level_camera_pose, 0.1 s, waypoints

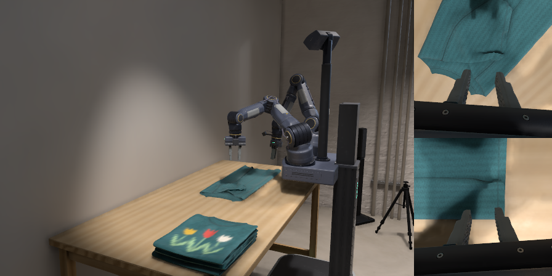R 442 493 2296, -13 99 0, 40 5 91, 34. L 153 411 1895, 0 100 0, 100 0 3, 36. Base. Camera 604, 0 16 99, 100 0 0
R610623824487599500540505591034 L538603724500600500600500503036 B500500500

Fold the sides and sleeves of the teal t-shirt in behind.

R617620823490600500543504590034 B501500500
